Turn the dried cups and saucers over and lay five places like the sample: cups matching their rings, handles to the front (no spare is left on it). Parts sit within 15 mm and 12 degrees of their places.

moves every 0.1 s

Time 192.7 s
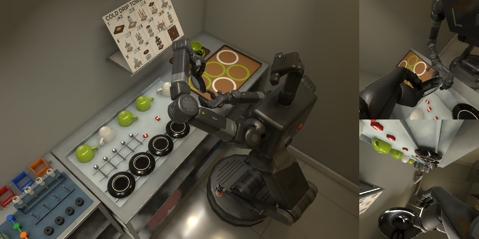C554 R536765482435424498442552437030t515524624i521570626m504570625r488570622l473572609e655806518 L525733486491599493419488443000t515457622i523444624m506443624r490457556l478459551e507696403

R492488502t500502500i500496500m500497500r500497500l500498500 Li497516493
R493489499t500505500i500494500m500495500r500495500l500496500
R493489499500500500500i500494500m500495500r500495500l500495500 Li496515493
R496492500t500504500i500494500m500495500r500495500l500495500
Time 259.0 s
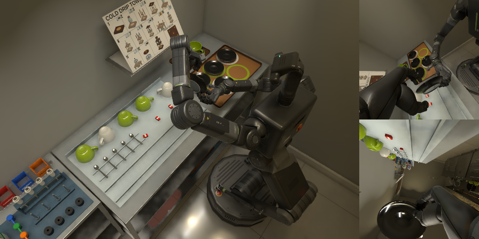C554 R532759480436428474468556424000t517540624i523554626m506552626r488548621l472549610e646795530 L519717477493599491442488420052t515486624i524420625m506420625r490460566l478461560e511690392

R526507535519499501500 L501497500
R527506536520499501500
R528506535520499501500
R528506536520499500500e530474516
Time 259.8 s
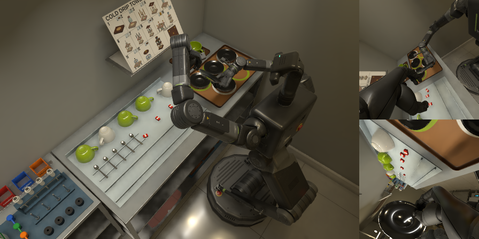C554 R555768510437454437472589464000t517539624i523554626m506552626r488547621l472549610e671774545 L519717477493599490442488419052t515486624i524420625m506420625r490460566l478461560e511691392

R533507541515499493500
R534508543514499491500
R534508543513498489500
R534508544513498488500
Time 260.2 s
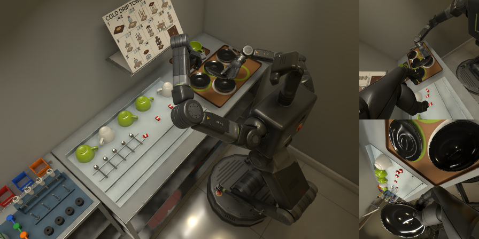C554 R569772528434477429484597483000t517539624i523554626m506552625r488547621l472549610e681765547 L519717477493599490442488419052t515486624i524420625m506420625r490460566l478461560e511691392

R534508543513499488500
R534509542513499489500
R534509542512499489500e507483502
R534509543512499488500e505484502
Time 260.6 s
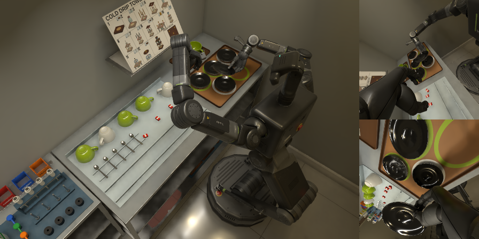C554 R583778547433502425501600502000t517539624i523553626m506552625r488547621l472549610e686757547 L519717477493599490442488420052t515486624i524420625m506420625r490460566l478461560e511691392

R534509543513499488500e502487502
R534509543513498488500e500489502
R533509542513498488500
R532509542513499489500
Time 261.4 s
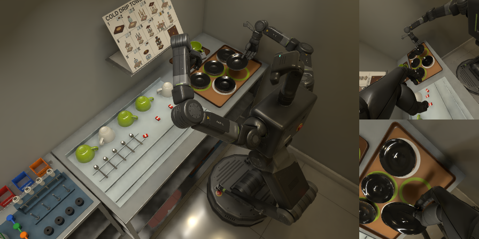C554 R611788585445551433532586539000t517538624i523553625m506552625r488547621l472549610e684749549 L519717477493599490442488419052t515486624i524420625m506420625r490460566l478461560e511691392

R516505520507499494500
R507502510
R501500502502500499500
hold
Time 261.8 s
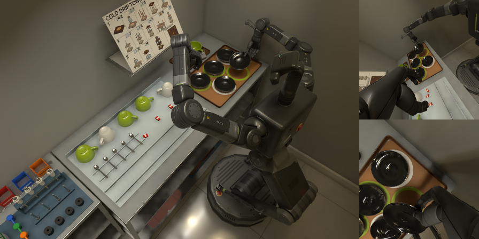C554 R616790591449558437537582545000t517538624i523553625m507551625r488547621l472549610e683748550 L519717477493599490442488420052t515486624i524420625m506420625r490460566l478461560e511691392

hold
hold
R500498499
hold
L499500497
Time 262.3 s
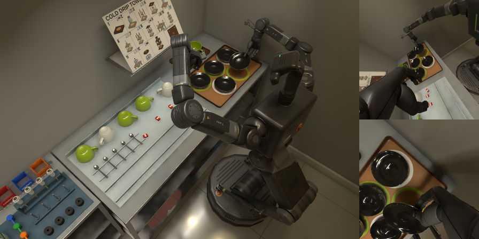C554 R616790591449558437537581545000t517538624i523553625m507551625r488547621l472549610e683748550 L519717477493599490442488419052t515486624i524420625m506420625r490460566l478461560e511691392

R499497498
L499500497
hold
hold
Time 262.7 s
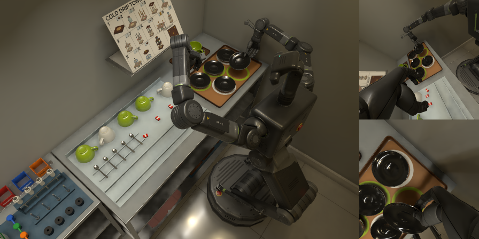C554 R615790591449558437537581545000t517538624i523553625m507551625r488547621l472549610e683748550 L519717477493599490442488420052t515486624i524420625m506420625r490460566l478461560e511691391

R501512498502500499500
R502526496504500497500t498531484i497481491m498490494r500499500
R503531495505500496500t498530486i497482492m498490495
R502528496506500496500t498529486
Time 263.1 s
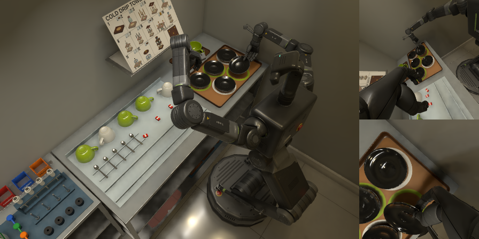C554 R616799590451563440540578549000t516538624i520553625m506551624r488547621l472549610e685751549 L519717477493599490442488420052t515486624i524420625m506420625r490460566l478461560e511691391

R502523497506500496500t499528487i500482492m499491496
R501519497505500496500i501483492m499492496
R500515497505500496500t499527487
R499511497505500496500
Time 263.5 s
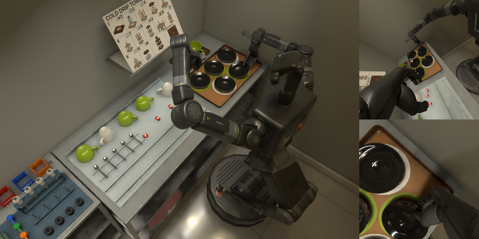C554 R617808589455570445544571555000t514539624i516553625m504551625r488547621l472549610e686753548 L519717477493599490442488420052t515486624i524420625m506420625r490460566l478461560e511691391

R498510498505500495500
R499510498505500495500t500520492i503485494m501494497
R499506498t500506498i501495498m500497498r500499499
Rt500499500i499500499m500499499
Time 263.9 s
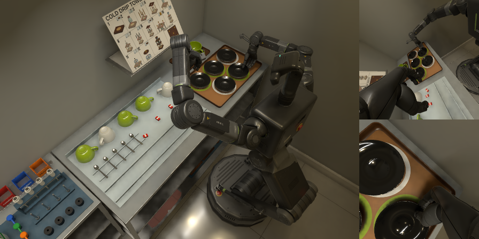C554 R617813589459576449547565559000t513539623i517555626m503553626r487550622l472549610e686754548 L519717477493599490442488420052t515486624i524420625m506420625r490460566l478461560e511691391

Rt500498500i499500499m500500499r501499499l500502500
Rt500498500i499501500m500500499r501500499l500503500
Rt500497500i499501500m500501499r500501499l500504500
Rt500494500i500506500m500507499r500503498l499506500
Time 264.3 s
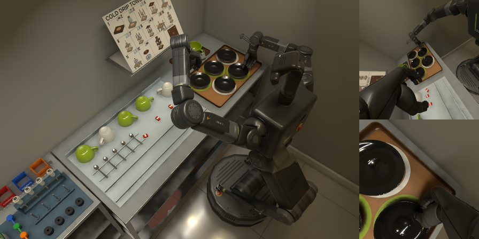C554 R617813589459576449548565559004t513536624i516557626m503555625r487551622l472552610e686754548 L519717477493599490442488420052t515486624i524420625m506420625r490460566l478461560e511691391

R500498499t501489500i500510500m500513500r500514500l501512500
Rt501493501i502507500m500510500r500514500l500512500
Rt501497501i503504500m501508501r501514500l500508500
Ri503501500r500505500l500506500
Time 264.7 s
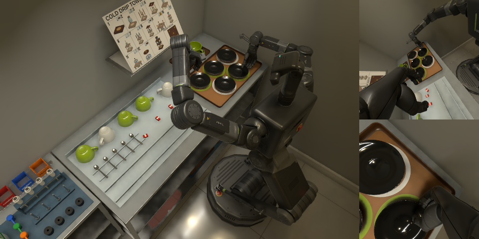C554 R616812589459576449548565559021t514528624i518565625m503562624r487565621l472564610e686753548 L519717477493599490442488419052t515486624i524420625m506420625r490460566l478461560e511691391

R501499500t501501500i503500500m501506502r500501501 L500499499
R502499501m501506502r500498501
R503498502m501506502
R504498503m500506502
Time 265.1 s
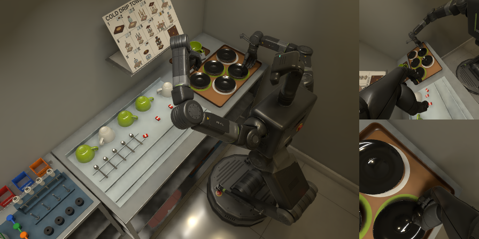C554 R617812589459576449548565559021t515529624i521565626m505564625r488566622l472567610e686753548 L519717477493599490442488420052t515486624i524420625m506420625r490460566l478461560e511691391

R506498504i501499500
R508498505
R510497506
R511494508
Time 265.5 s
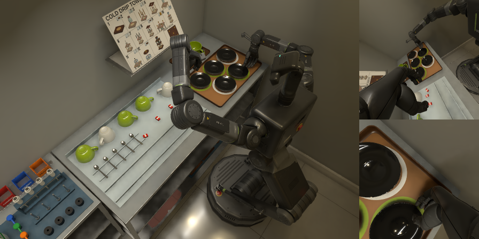C554 R620811592459576449548565559022t515529624i521564626m504567626r488565622l472567610e687753548 L519717477493599490442488419052t515486624i524420625m506420625r490460566l478461560e511691391

R512484509499501501500
R510473508498501502500m500498499
R508463506497500503500m500496499
R507458504497499503500
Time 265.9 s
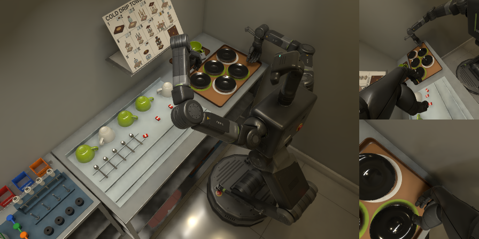C554 R624802596457573448547568557022t515529624i522564626m504567626r488565622l472567610e687750548 L519717477493599490442488420052t515486624i524420625m506420625r490460566l478461560e511691391

R504453502498500502500
R502451501
R500449499
R500451499
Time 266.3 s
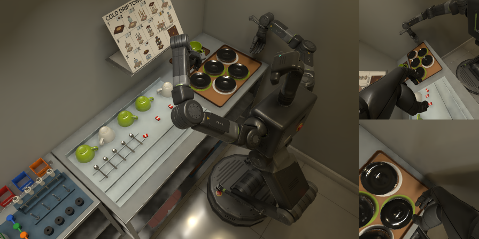C554 R625782597455572446545570555021t515529624i522564626m504565625r488565622l472567610e686744549 L519717477493599490442488420052t515486624i524420625m506420625r490460566l478461560e511691391

R500461498e494484503
R500473498
R500486498
R500495499
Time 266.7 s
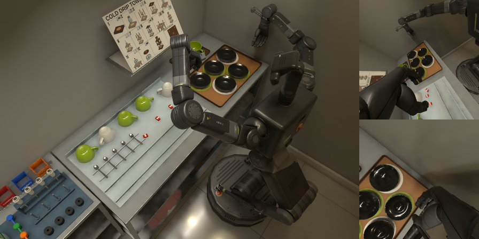C554 R625770597456572446546570555021t515529624i522564626m504565625r488565622l472567610e684739550 L519717477493599490442488420052t515486624i524420625m506420625r490460566l478461560e511691391

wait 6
R500499498
hold
hold
hold
Lt500501500i500498500m500501500
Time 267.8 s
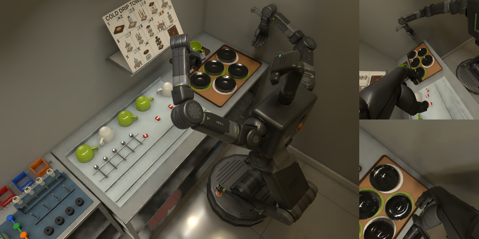C554 R625770597456572446545570555021t515529624i522564626m504565625r488565622l472567610e684739550 L519717477493599490442488420052t515486624i524420625m506420625r490460566l478461560e511691391

Lt500506501i498492502m499511495
Lt500515501i495483501m499526481
Lt500522499i494482499m499533462
Lt500519498i494484497m500523458
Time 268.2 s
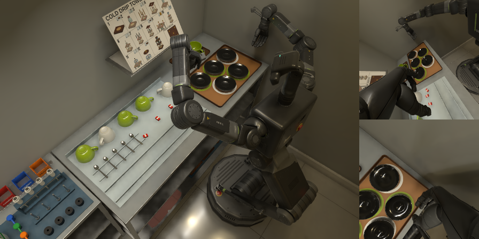C554 R625770597456572446545570555021t515529624i522564626m504565625r488565622l472567610e684739550 L519717477493599490442488420063t515504625i519402626m505451597r490460566l478461560e511691391

Lt500512498i497490498m501511471
Li497495499m501502486
Lm501501495
hold
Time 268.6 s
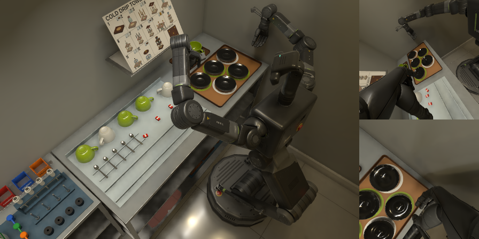C554 R625770597456572446545570555021t515529624i522564626m504565625r488565622l472567610e684739550 L519717477493599490442488420071t515512623i515395624m506456575r490460566l478461560e511691391

Rt500499500i499502500m500499499
Rt500490502i499512502m500492494r500495497l501499499
Rt500476502i497527502m501479476r501481484l504487494
Rt500469500i495534499m501479459r502474465l506475480
Rt500469497i495528496m502488462r502480455l506474462
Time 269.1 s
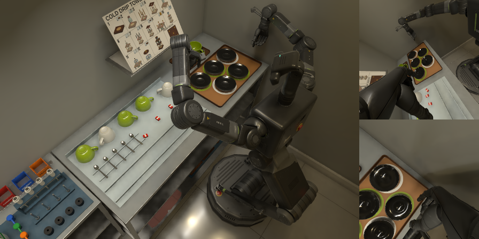C554 R625770597456572446545570555044t515508626i519590628m505545601r489546605l477554602e684739550 L519717477493599490442488420071t515512623i515395624m506457575r490460566l478461560e511691391

Rm501500475r501494466l501486461
Rm500501489r501500482l502496475
Rm500500495r500502493l501500490
Rr500501495l501500495
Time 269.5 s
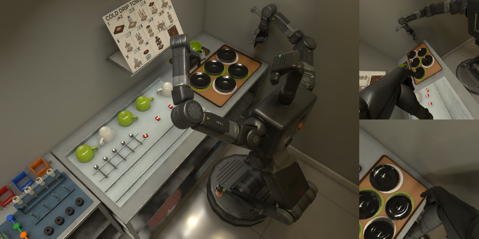C554 R625770597456572446545570555070t515489623i515603625m506544575r490539570l479538564e684739550 L519717477493599490442488420071t515512623i515395624m506457575r490460566l478461560e511691391

R500500499m500500499 L500501499
R500507499r500500498l500501497e498510502 L499507499e500505501
R499516500499500500500e498521503 L498516500500500499500e499513501
R499524499e498529504 L498523500e497520501
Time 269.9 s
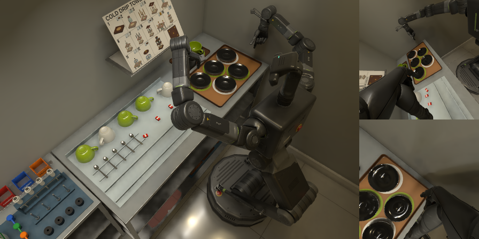C554 R625774597456571446546570555070t515488623i515603625m506543574r490540566l479539560e684744551 L519721477493599490442488420071t515512623i515395624m506457575r490460566l478461560e511693391

R499527499e501530503 L499527500e496522500
R500523499e501527503 L500524499500500500500e497521500
R501520499e501526504 L500521498e497521501
R501518498e500526504 L500519498500500500500e497522501
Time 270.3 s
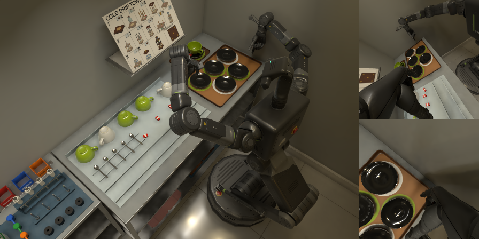C554 R625785597456571445546570555070t515488623i515603625m506543574r490540566l479539560e685756552 L518732478494599490442488420071t515512623i515395624m506457575r490460566l478461560e509703391

R500519498e500527504 L500520498e496522501
R500518499e500526504 L500518498e497521501
R501514499e500525504 L501514497e498521500
R501507498e499523505 L502508496e499518500
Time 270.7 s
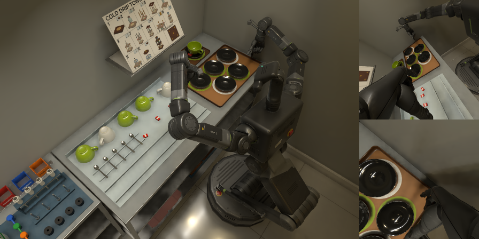C554 R625793597456571446546570555070t515488623i515603625m506543574r490540566l479539560e685767554 L518740477494599490442488420071t515512623i515395624m506457575r490460566l478461560e508712391

R500499497e499513503 L503501496501500501500e501508499
R501496497501500500500
R501497498
hold
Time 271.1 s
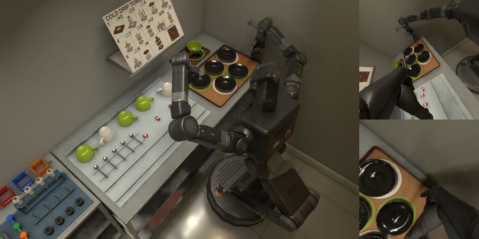C554 R626793597455572446545570556070t515488623i515603625m506543574r490540566l479539560e685770554 L519740477492599491442488419071t515512623i515395624m506457575r490460566l478461560e508714391

hold
hold
hold
L500499498
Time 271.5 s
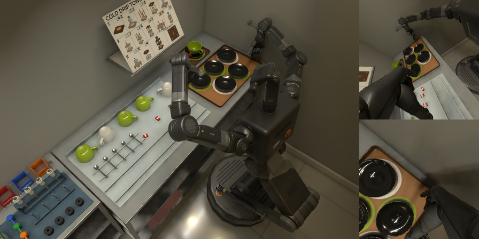C554 R625793597456572446545570555070t515488623i515603625m506543574r490540566l479539560e685770554 L519740477493599491442488419071t515512623i515395624m506457575r490460566l478461560e508714391

hold
hold
hold
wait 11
R478499488504500497500t500504501i499495501e494496503 L492512516501501499500t500491502i500511502e490509515
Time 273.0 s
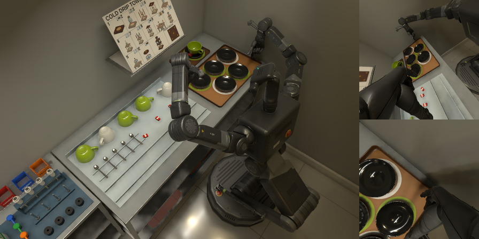C554 R625793596456572447546569555070t515488623i515603625m506543574r490540566l479539560e685770554 L519740477493599491442488420071t515512623i515395624m506457575r490460566l478461560e508714391

R456500478508499494500t500510501i499489501e486490506 L485526532502502498500t500485501i500516500e485515528
R444501474510499492500t500513501i500488500e478486509 L481538538502502497500t500485499i500516496e485518530
R445501474509500492500t500512499e473483510 L482540534503501498500t500489495i500512489e485522527
R447500473509500492500t500510494i500493491e467480510 L486542531503501498500t500491490i501512484e485524524
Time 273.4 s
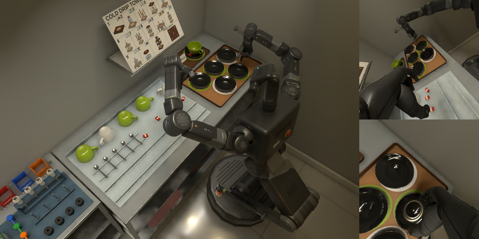C554 R603795586465583457552556564048t515503624i515589625m506543574r490540566l479539560e677765557 L511756493496600494440493421043t515494621i515416617m506457575r490460566l478461560e502721402

R448500473510500492500t500511487i501489483e462477508 L488542529503501498500t501489484i501511487e488522524
R448501473510500492500t501511484i501489484e457472506 L488543528503501499500t501490487i502510493
R448502473509500492500t501510488i501491490e452470503 L487545528502501499500t501489492i501510499
R447501473509500492500t501511493i501490497e445469499 L487547527502501499500t501490497i502511500
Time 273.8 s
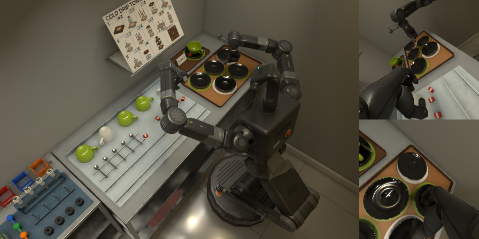C554 R581796575475592469558539571027t516517608i516575608m506543574r490540566l479539560e659753560 L506775506498600496438496422022t517481607i517430608m506457575r490460566l478461560e497730412

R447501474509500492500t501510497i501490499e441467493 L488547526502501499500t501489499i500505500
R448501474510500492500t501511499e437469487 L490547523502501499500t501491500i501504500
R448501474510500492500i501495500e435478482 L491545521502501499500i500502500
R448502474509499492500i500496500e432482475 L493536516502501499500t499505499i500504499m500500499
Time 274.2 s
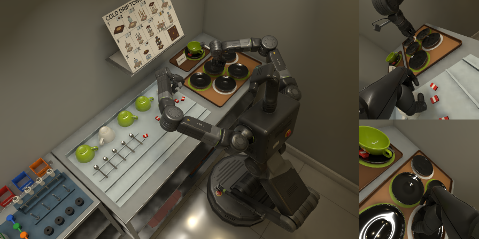C554 R560798565487598483562522576011t517529606i518566608m506543574r490540566l479539560e633741554 L501795516500600498437499422009t518471607i518436608m506457575r490460566l478461560e495740422

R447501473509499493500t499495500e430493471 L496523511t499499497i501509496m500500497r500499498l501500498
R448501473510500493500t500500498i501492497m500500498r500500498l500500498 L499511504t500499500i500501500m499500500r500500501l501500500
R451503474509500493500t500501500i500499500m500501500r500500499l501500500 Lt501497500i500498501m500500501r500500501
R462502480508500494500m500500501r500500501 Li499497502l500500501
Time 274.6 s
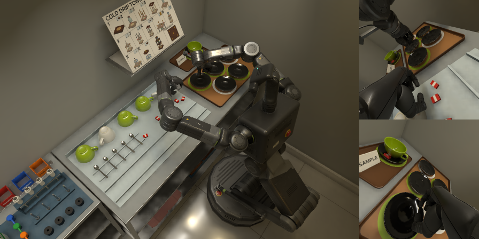C554 R538799554498600496563505578009t517529606i518562607m506544573r490540565l479539559e605740540 L500800518501600499437500423008t517471606i518438607m506457574r490460566l479461560e495744425

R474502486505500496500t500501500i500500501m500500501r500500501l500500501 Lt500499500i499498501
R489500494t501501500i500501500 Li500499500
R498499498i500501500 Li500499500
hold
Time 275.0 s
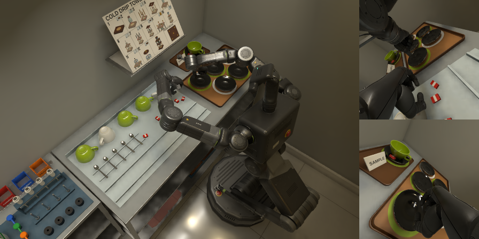C554 R534799552500600499563500578008t518530606i518563607m506543574r490540566l478539560e596743533 L500800518500600500437500423008t517470606i518437608m507457574r490460566l479461560e495744425

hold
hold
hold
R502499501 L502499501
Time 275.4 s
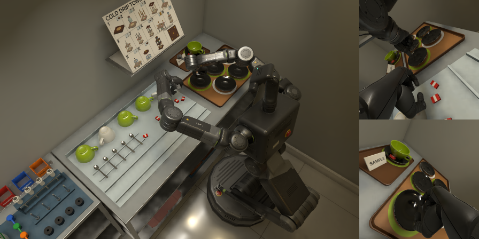C554 R534799552500600499563501578008t518530606i518564607m506543574r490540566l478539560e596742533 L500800517501600500437500423008t517470606i518436608m507457574r490460566l479461560e495744425

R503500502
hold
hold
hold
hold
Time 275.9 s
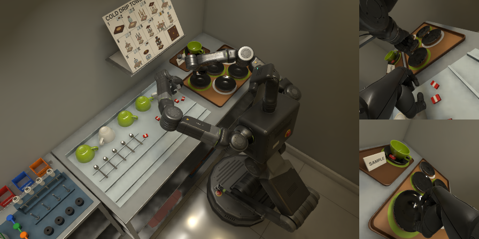C554 R534799552500600499563501578008t518530606i518564607m506543574r490540566l478539560e597743533 L500800518501600500437500423008t517470606i518436608m507457574r490460566l479461560e495744425

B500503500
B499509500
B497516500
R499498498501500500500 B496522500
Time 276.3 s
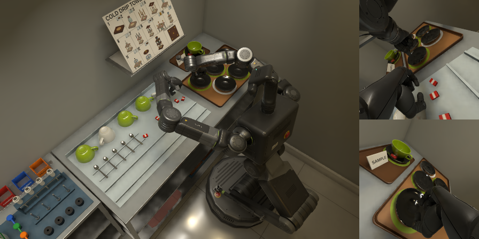C554 R531800549500600499563501578008t518530606i518564608m506543574r490540566l478539560e594743530 L498800515500600499437500423008t517470606i518436608m507457574r490460566l479461560e493744423

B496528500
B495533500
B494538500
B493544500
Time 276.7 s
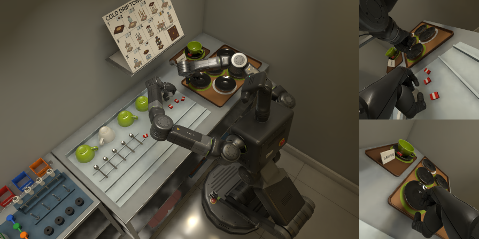C554 R521799537500600500563500578008t518530606i518564607m506543574r490540566l478539560e585743519 L488800503500600499437500423008t517470606i518436608m507457574r490460566l479461560e484744412

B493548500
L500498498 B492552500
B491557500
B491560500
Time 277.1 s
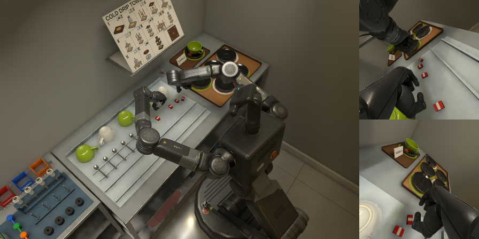C554 R506799518500600500563500578008t518530606i518564608m506543574r490540566l478539560e571742501 L473800484500600499437500423008t517470606i518436608m507457574r490460566l479461560e469744394

B491563500
R501499499 B490565500
B490567499
B490567500
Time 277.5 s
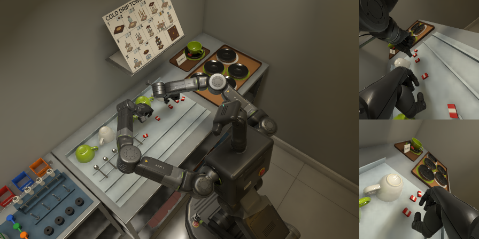C554 R488799496500600500563500578008t518530606i518564608m506543574r490540566l478539560e553743479 L454800461501600500437500423008t517470606i518436608m507457574r490460566l479461560e451744372

B489569500
B489568500
B490568500
B490566500
